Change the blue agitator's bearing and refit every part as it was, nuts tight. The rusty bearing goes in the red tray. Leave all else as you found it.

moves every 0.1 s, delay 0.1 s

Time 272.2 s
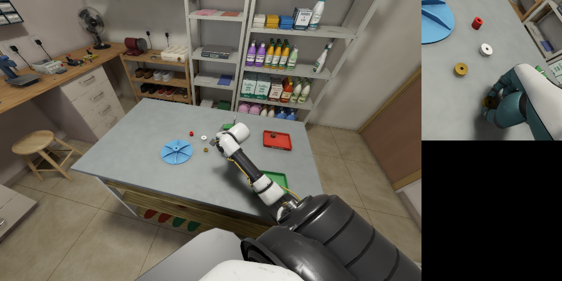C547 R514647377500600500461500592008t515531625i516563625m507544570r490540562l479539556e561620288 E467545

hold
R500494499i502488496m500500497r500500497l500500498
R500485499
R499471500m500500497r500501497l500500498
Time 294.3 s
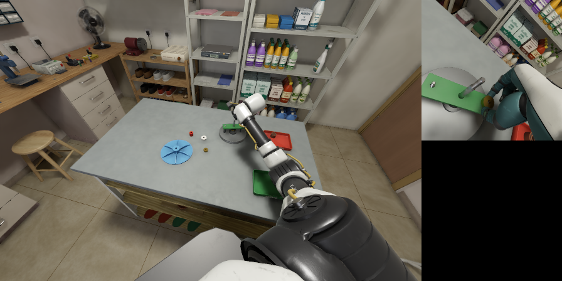C547 R545631409499600500524500597007t516531624i516563625m506544571r490540562l479540556e562604309 E467545

R499498498499559499500m500500497r500500497l500500498
R499498498499557499500
R499498498500551499500t501516495m500500497r500501497l500501498
R499498497500533499500
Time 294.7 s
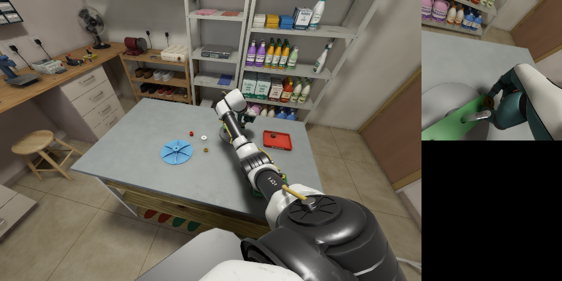C547 R545631409499600500586500550007t515531624i516563625m506544567r491540559l479540553e539603317 E467545

Rm500500497l500501498
R500498497499503500500r499501499
hold
Rm500501498r499501499l500501499
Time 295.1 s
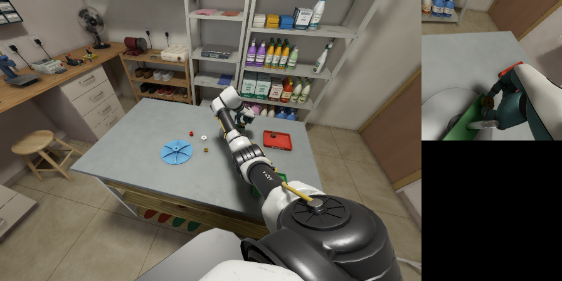C547 R545631408500600500595500532007t516531624i516563625m506544564r490541557l479541551e531598321 E467545

hold
R500497499500497500500t500508498i501492498m500501500
R500497499500494500500t500499500i500499500m500499501r500500501l500499501
R501498499500485500500t500498500i500502500m500499501
R501498499500474500500t500496500i500504500m500499501
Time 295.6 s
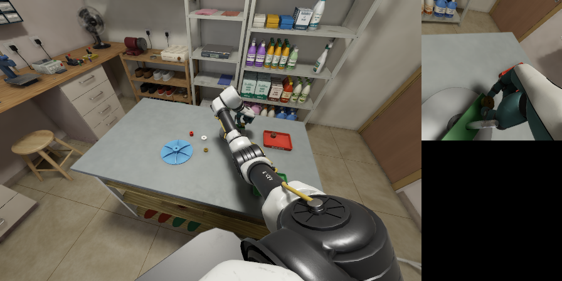C547 R545630409500600500594500535009t516530624i516564625m506545563r490542557l478542551e532598321 E467545

R501498500500462500500
R501497500500451500500i500502500
R500497499500444500500m500500502r500499501l501500501
R500497499500441501500
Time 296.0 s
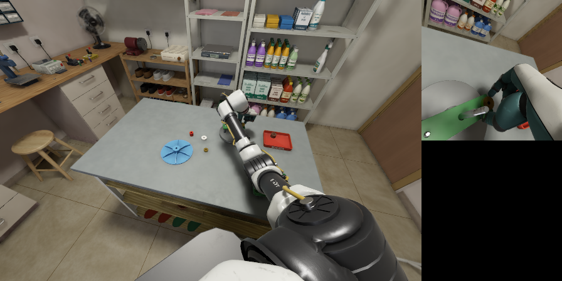C547 R545631409500600499567500575014t516526624i516567625m506544564r490542557l478541552e545605314 E467545

R499497499500442501500m500500502r500499502
R499497499500445501500t499499500m500500505r500500503l500500503
R498497499500448501500i499501500m500500506r500500504l500499503
R499497499500452501500m500500503r500500504
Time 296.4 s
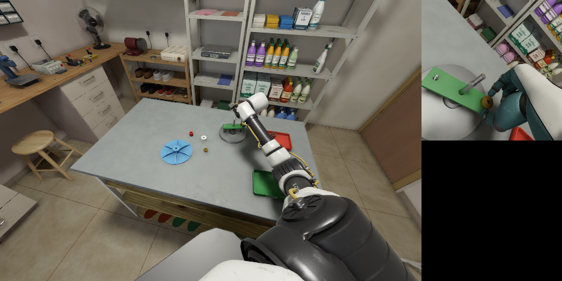C547 R545630409501600499493501600014t516526624i516567625m506543567r490540560l478541553e567601310 E467545

R499498499501455502500m500500502r500501503l500500502
R500498500500456501500m500500502r500500502l500500502
R500498500500458501500r500500502
R499498499500459501500m500500502l500500502
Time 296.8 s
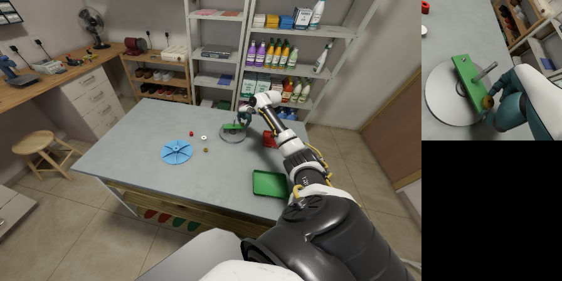C547 R545631409501600500434501575015t515525624i515568625m506543571r490541564l478540557e571593314 E467545

R498498498500471501500m500500502r500500502
Rl501500501
hold
R501498497l501499501
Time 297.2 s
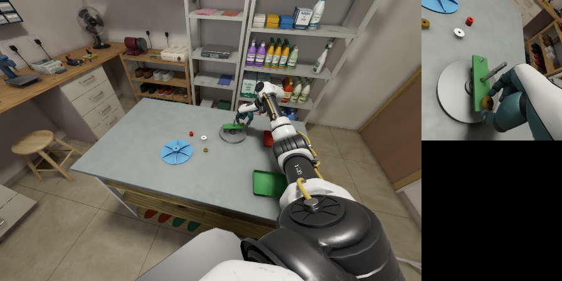C547 R544631409500600500410500543015t515525624i515569625m507543574r490541566l478540559e563586322 E467545

hold
R500498498501501500500t500504500i500495500
R500498498501505500500
R500498498500512499500t500504500i500495500
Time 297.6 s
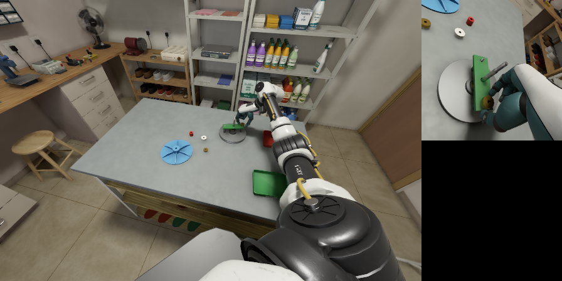C547 R545631409500600500410500544014t515526624i515568625m507543574r490541566l479539560e563587322 E467545

R500498498500524499500t500504500i500499500
R500498498500534500500t500501500
R499498497501540501500t501507498i502491497m500501500r500500499l500500499
R499498498501542501500t502516495i503480494m500500497r500500497l500500498
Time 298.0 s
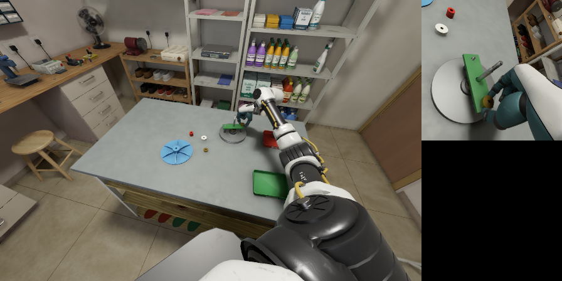C547 R545631409501600500427501568010t515529624i515566626m507543574r490541566l479539560e570591315 E467545

R498498498500545500500t504525491i505472489l501500497
R498498498500547500500i504474489m500500497r500500497
R498498497500549500500t505525491i505474490m500500497r500500497l501501497
R497498497500553500500m500500497r500500497
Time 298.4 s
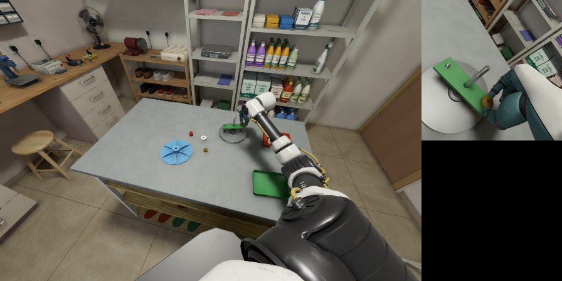C547 R545631409500600500479500598006t513531624i518562625m507543571r490540563l479539557e570599309 E467545

R497498498500558500500t510523491i496475489m500500497r500500497l500500498
R498498499500560500500t509525490i504476490m500500497r500500497l500500498
R498498499500559500500
R497498499500556500500t508526490m500500497r500501497l500501498
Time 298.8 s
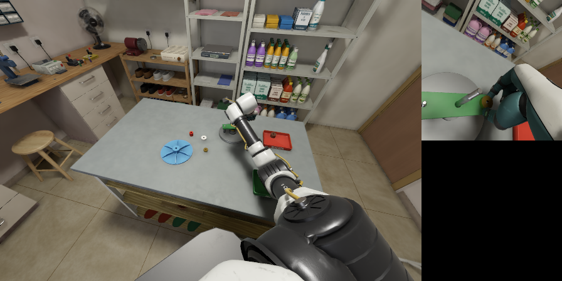C547 R545631409499600500553500585006t513531624i518561625m507543567r490540560l479540554e551606312 E467545

R496498500499552499500
R496497500499533499500t513525490i497476489m500501498
R497497500500513499500t515525490m500501498r499501499l500501499
R498497499500503500500
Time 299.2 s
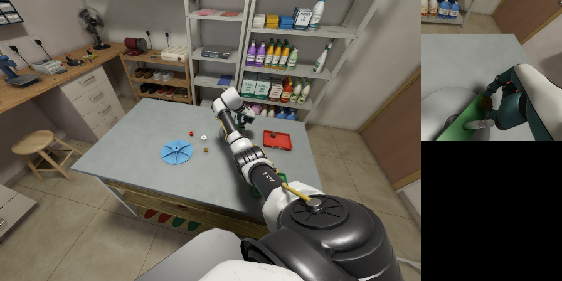C547 R545631409500600500594500534004t510533623i523560625m507544564r490541557l479541552e532598321 E467545

Rt515525490i499476488m500501499r500501499l500501499
hold
R498498501499497500500t505514496i500487495
R499497503499494500500t493501499i505499500m500499500
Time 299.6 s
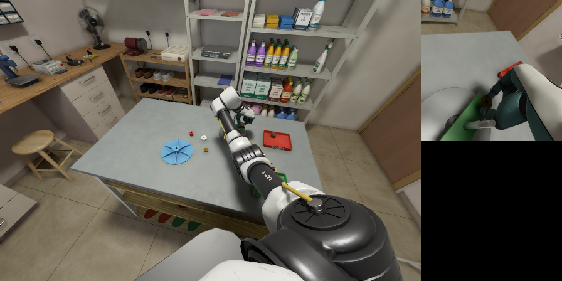C547 R545631408500600501595499531007t520531624i516560625m507545563r490542556l478542551e531598321 E467545

R499497502500486500500t491498500i505502501r499500500l500500501
R499497501500474501500t494497499i504503500
R499497499500461501500t499495500i501506500m500500503r500499502l500499502
R500497499500451500500t501495500i499506499m500499506r501497503l500499503
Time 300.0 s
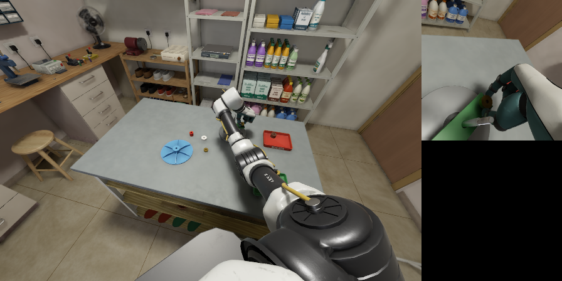C547 R545631409500600500587500549010t513529624i520564626m507544563r490542556l478542551e536601318 E467545

R500498498500444500500t501497501i495504500m500501507r500499506l501498505
R500497499500441500500i496501500m500500506r500499504
R500497499500442500500t501501500i497499500m499500506r500499503l500500503
R499498499500444500500t501501500i498499500r500500502l500500502
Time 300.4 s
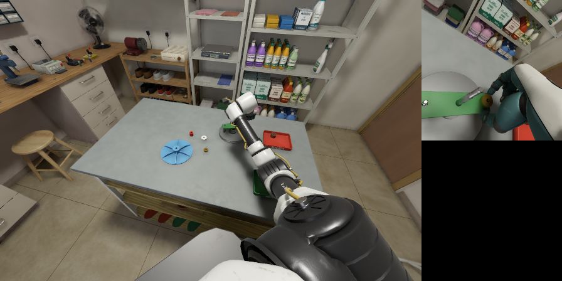C547 R545630410500600500531500595018t514524624i517570626m507544570r490540562l478540556e556605311 E467545

R499498499499448501500r500500502
R499498499499451501500m500500501r500500502
R500497499500455501500r500500502l501500501
R500498499500457501500
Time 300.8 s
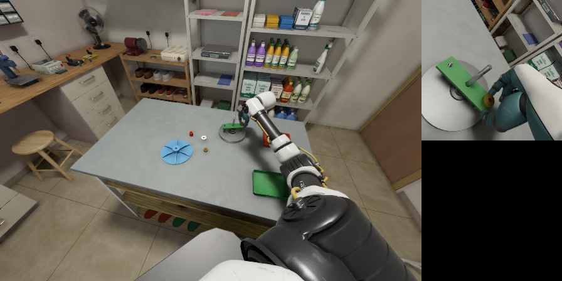C547 R544630410501600500459501591016t515525624i515569626m506543574r490540564l478540558e571597311 E467545

R501498499500459501500r500501501
R500499499500460501500l500499501
R499498498500471500500
R498498498500485500500
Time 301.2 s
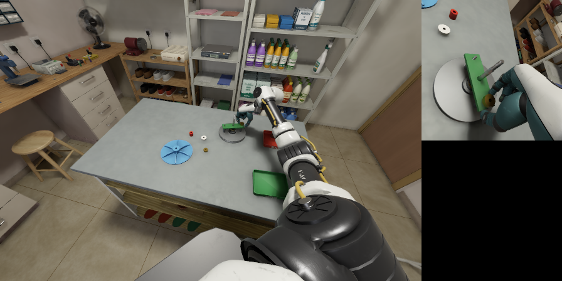C547 R545631410500600500416500554016t515525624i515570626m506543574r490540566l479540559e566589319 E467545

R499498497
hold
hold
hold
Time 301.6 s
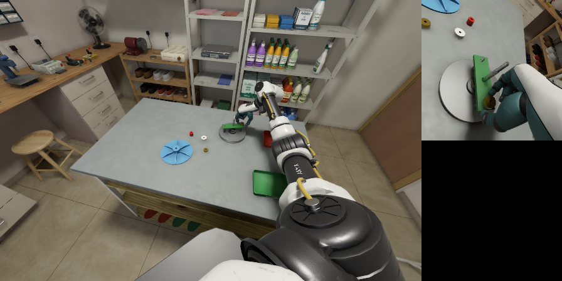C547 R544631410500600500410500543016t515525624i515569626m506543574r490540566l479539560e562586322 E467545

R500493499
R499487498
R500484498
R500485497
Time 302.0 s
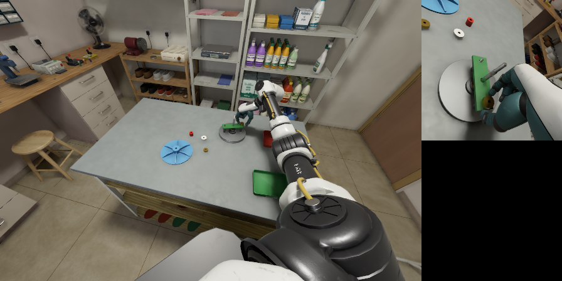C547 R544629410500600500410500543016t515525624i515569626m506543574r490540566l479539560e562586323 E467545

R500490498
hold
hold
R499498498
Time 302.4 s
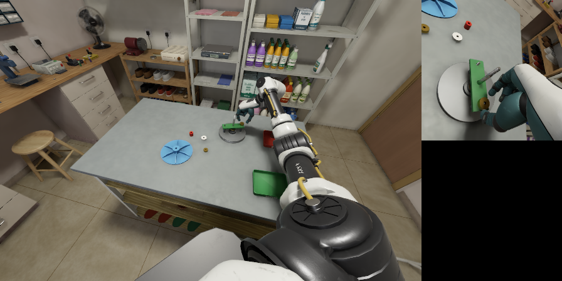C547 R545625410500600500410500543016t515525624i515569626m506543574r490540566l479539560e563585323 E467545

hold
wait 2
R500498497
hold
hold
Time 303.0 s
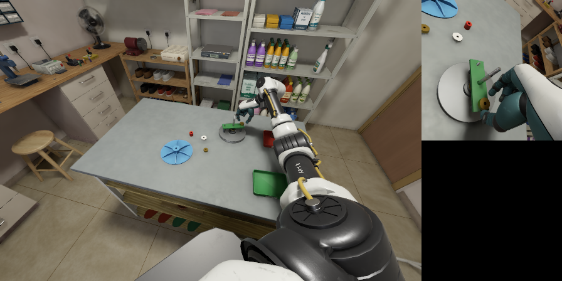C547 R544625409500600500410500543016t515525624i515569626m506543574r490540566l479539560e563585323 E467545

hold
R499497498500503500500t500495500i500504500
R499497499500506500500
R499497499501509500500
R499496499501512500500
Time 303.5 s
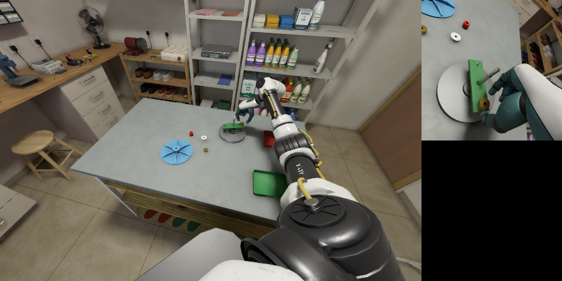C547 R544625410500600500411500546021t515522624i515572626m506543574r490540566l479539560e564586322 E467545

R499496500500513500500
R499496500500513500500
R498497500500510501500
R499497499500507500500
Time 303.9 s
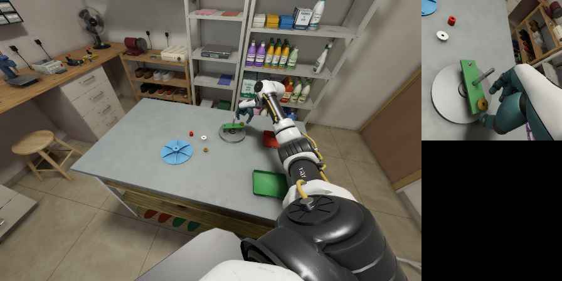C547 R544624410500600500420500561023t515520624i515573626m506543574r490540566l479539560e567588319 E467545

R499497499501504500500
hold
hold
R500498498500500500500
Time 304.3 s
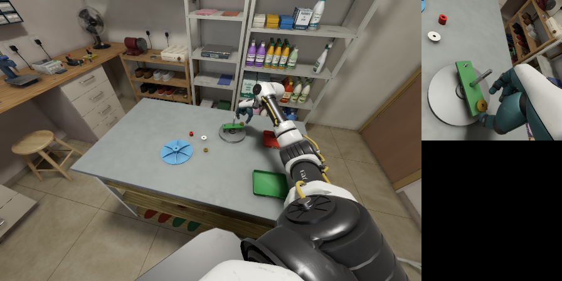C547 R544624411500600500425500566023t515520624i515573626m506543574r490540566l479539560e569589317 E467545

hold
R500502499t500504500i500495499
R500508499t501513498i501487497m500500498r500500498l500501498
R499513499t501506499i501494499m500501500r499500500l500500499
R499513498t501513497i501488497m500500498r500500498l500500498
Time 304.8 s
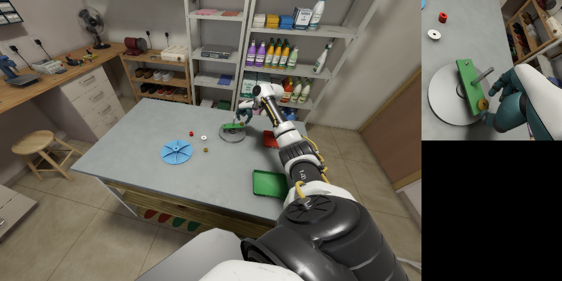C547 R544627411500600500425500566011t515528623i516565624m506543573r490540565l478539559e568590317 E467545

R499509498t500495501i499505501m500500501r500500501l500500501
R500503498m500500501
Rt500493502i499508502
Rr500500501
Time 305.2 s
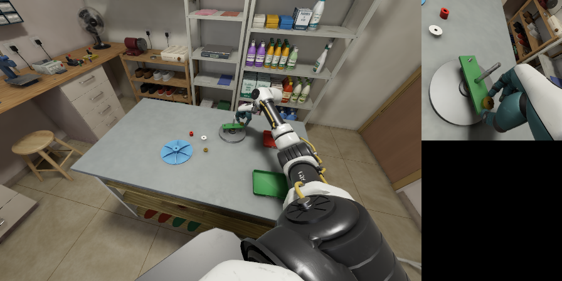C547 R544630411500600500425500566015t515525624i515568625m506544574r490540565l478539559e568591317 E467545

Rt500499500i500501500l501500500
Rt500507500i500495500
R500498498500504500500
R500498498500509500500
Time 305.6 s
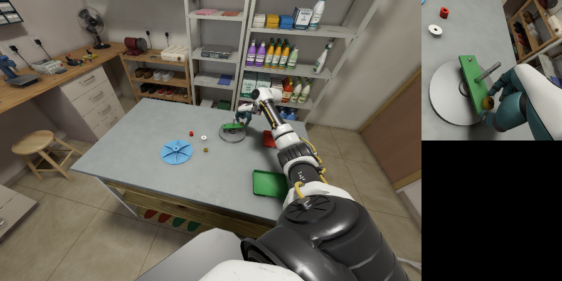C547 R544631411500600500425500566014t515526625i515568625m506544574r490540566l479539559e568591317 E467545

R500498498500520500500t500500499i500495500
R499498499500531500500t500499500i500495500
R499498499500540500500t500501500i500499500
R499498498500545500500t501512498i501490497m500500499r500500499l500500499
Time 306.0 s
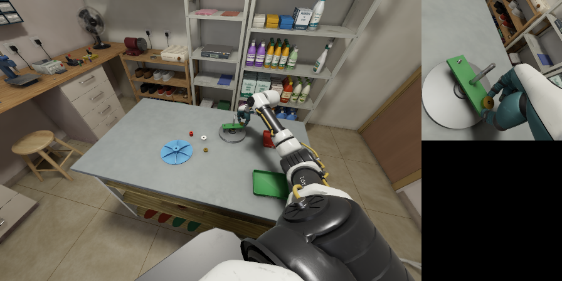C547 R544631411500600500450500587011t515527624i515564626m506544574r490540566l479539559e570594313 E467545

R499498498500547500500t502522493i503481492m500500497r500500497l500500497
R499498498500548500500t503527490i504475489
R499498499500549500500m500500497r500500497
R500497499500550499500t504526490i505475489m500500497r500500497l501501498
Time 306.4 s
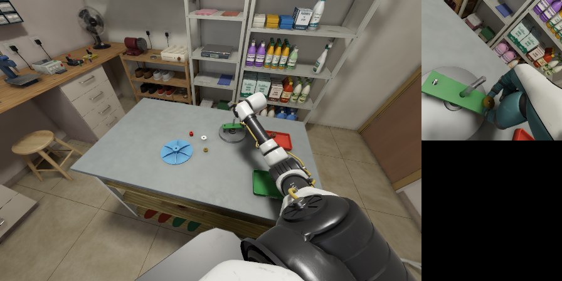C547 R544631410499600500513500599007t514531624i515562625m506544571r490540563l479539557e562603310 E467545

R500497498500550499500i505475490m500500497l501501498
R499497498500549499500m500500497r500500497l501501498
R499497498500549499500m500500497r500500497l500500498
R499497498500547499500
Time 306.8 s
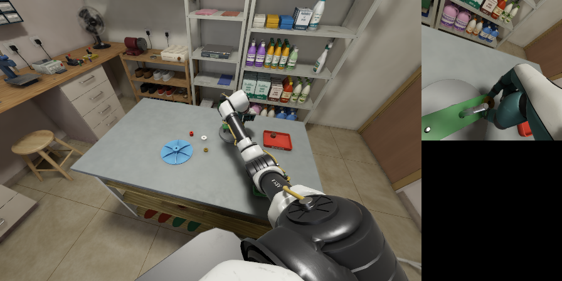C547 R544631410499600500573500568007t514531624i515562625m506544568r490540560l479540554e543604315 E467545

R499497498500532499500m500500497r500501497l500500498
R500497498500514500500
R500497498500503500500m500500497l500501498
hold
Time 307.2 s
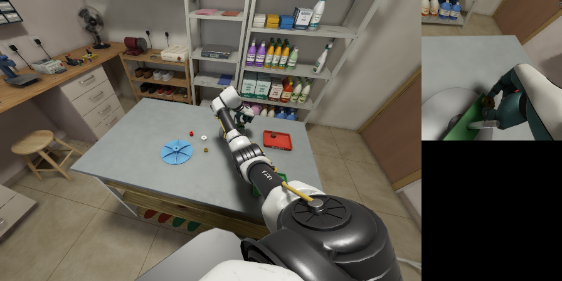C547 R544631410500600500593500537007t514531624i515562625m506544565r490541557l479541552e531597321 E467545

Rm500501498r499501499
R500497498500498500500t502515495i502485495m500501500r500501500
R501497498500494500500t500501500i500499500m500500501r500500501l500500501
R502497499500487500500t500498500i500502500r500499501
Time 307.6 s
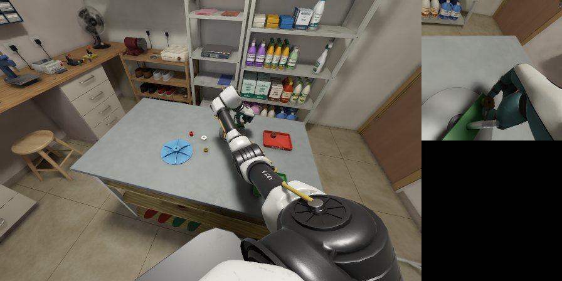C547 R544631410500600500592500539008t514531624i515563625m507545563r490542557l478541551e531597321 E467545

R502497499500476500500t500496500i500504500
R502497499500464500500t500495500i500505500m500500502r500499501l500499501
R501498498500453500500m500498504r500499504l501498503
R501498498500446500500t500497500m500499507l500500503
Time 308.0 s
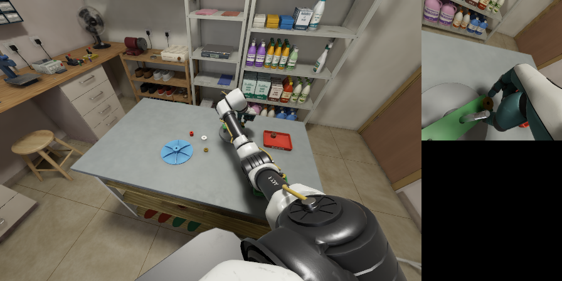C547 R545630411500600500571500570015t514525625i515567625m507544565r490540558l478541553e539603317 E467545

R500498499500444501500t501499500m500499507r500499503l500500503
R499497499500444501500t501500500r500501504l500500502
R498498499500445501500t500501500
R498498499500448501500t500501500m500501502r500501503l500500502
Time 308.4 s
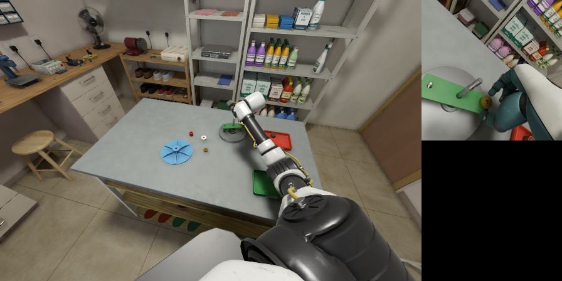C547 R545630411501600499503500600017t515524625i515569626m507543572r490540563l478540556e561603311 E467545

R499498499500452501500r500500502
R499497499500455501500l500500502
R499498499500457501500l501499502
R499499499500459501500
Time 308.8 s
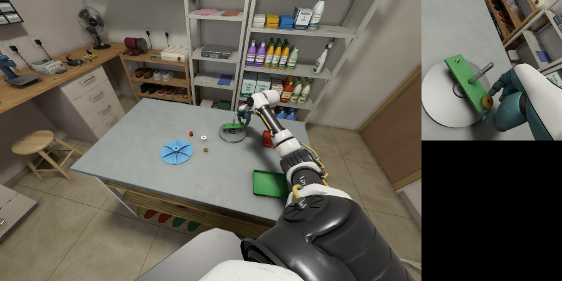C547 R544630411501600499441501581016t515525625i515569626m507544574r490540566l478540558e570595313 E467545

R499499499500461501500
R499498498501474501500
R498497497
hold
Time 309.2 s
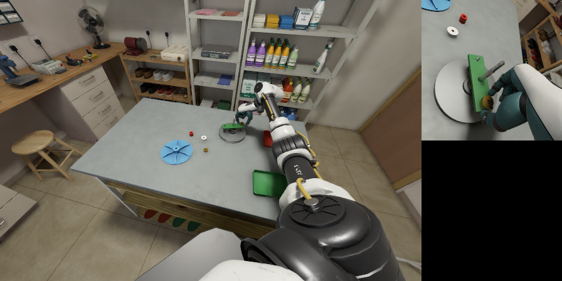C547 R544631411500600500412500548016t515525625i515569626m507544574r490540566l479539559e562587322 E467545

hold
hold
R499498499500504499500t500505500i500494500
R498498499500509500500
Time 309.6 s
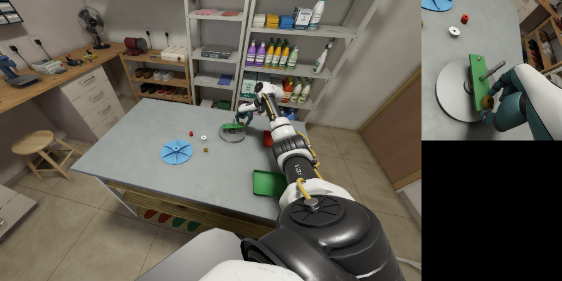C547 R544631411500600500412500548016t515525625i515569626m507544574r490540566l479539559e562587322 E467545

R498498498500520500500t500505500i500494500
R500498498500531500500t500505500i501494500
R500498497500538500500t501506498i501493498
R499498498500541500500t502515495i503483494m500500498r500500498l500500498
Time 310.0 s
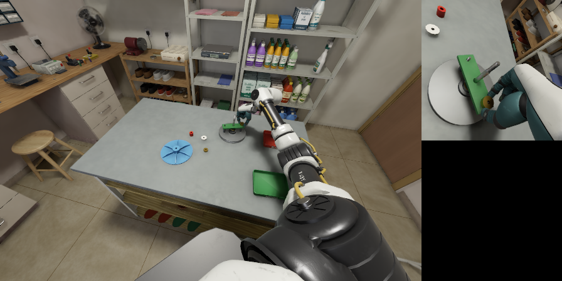C547 R544631411500600500432500573009t515529625i515564626m507544574r490540566l479539559e568591317 E467545

R499498498500544500500t503524491i504474489m500500497r500500497
R499498498501547500500t503525490i504473488m500500497l501500497
R499498498501551500500t503526490m500500497r500500497
R499498498500553500500i504473489m500500497r500500497l501501498
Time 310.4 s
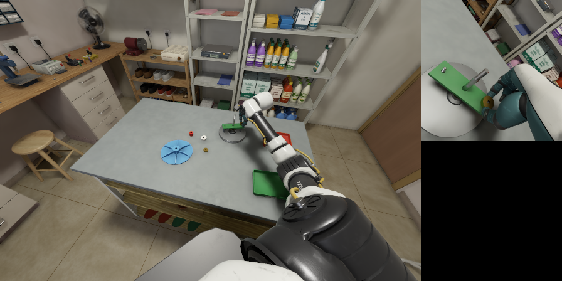C547 R544631410500600500487500599007t514531624i519562626m507544571r490540563l479539557e568599310 E467545

R498498499500555500500t506525490m500500497r500500497l500500498
R498498499499556499500t509524491i498474488m500500497r500500497l500500498
R499498498499556499500t509526490m500500497l500500498
R499498498499555499500i502474489m500500497r500501497l500501498
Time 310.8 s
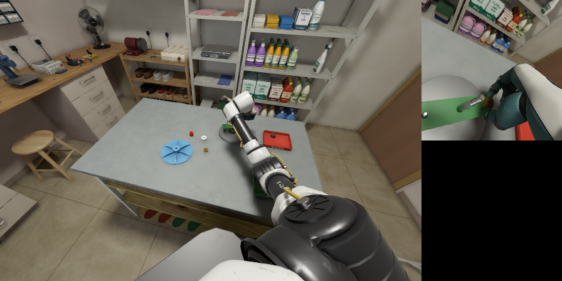C547 R545631411499600500559500580007t513531624i518562626m507544567r491540560l479539554e549605313 E467545

R498497498500549499500
R498497499500530499500t507527490i502475489m500501497l500501498
R499497499499512499500r499501499
R499497499
